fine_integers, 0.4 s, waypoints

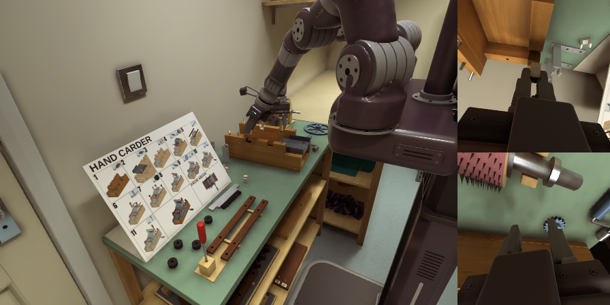R 469 -304 65, -13 22 -97, -87 -48 0, 42. L 494 -66 156, 51 1 -86, -3 100 -1, 13. Base. Camera -5 752 581, 52 -70 -48, -82 -56 -7
46852,-30401,6465,-25785,15205,3425,4198,49380,-6587,15650,-406,26040,32,1312,0,0,0

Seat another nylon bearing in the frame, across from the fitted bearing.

46924,-30433,6505,-25788,15203,3378,4198,49603,-6868,14930,-1139,26024,224,21,-11,12,0
